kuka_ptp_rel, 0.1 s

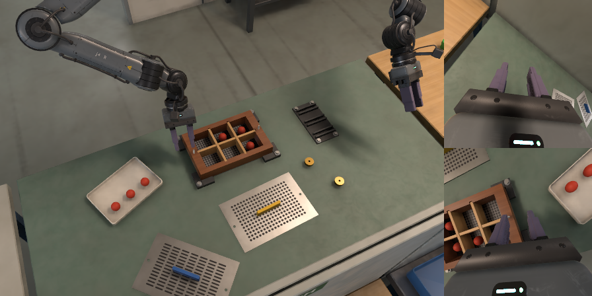R joints 45 73 -99 130 -15 -60 -66, 333 -300 86, 49 -9 -87, -17 -98 0, 39. L joints 20 67 -39 113 -24 -39 -67, 564 348 208, 77 -4 -64, 25 -90 35, 42. Torso joints 576. Base. Camera 994 -465 1087, -50 22 -84, 41 91 0

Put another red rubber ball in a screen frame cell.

R: PTP_REL {A1 -1.50, A2 1.75, A3 -2.18, A4 -0.86, A5 11.23, A6 1.71, A7 -7.91}
